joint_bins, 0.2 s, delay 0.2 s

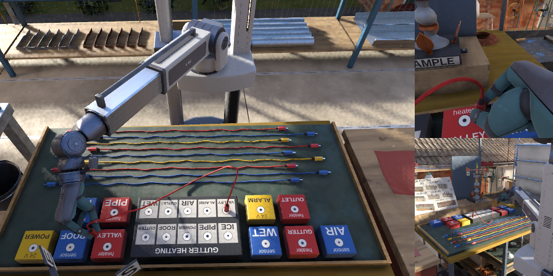R joints 33 95 233 35 -56 1, 813 -343 113, 35 47 -81, 84 -54 4, 0, tips 19 40 122, 16 62 122, 7 33 70, -8 29 64, -17 31 56. Torso joints 575. Base. Camera 1138 -62 849, -64 4 -77, 7 100 0

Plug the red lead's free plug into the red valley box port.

128 128 128 128 128 128 0 127 122 132 127 134 130 128 128 128 128 128 128 128 128 128 128 128 128 128
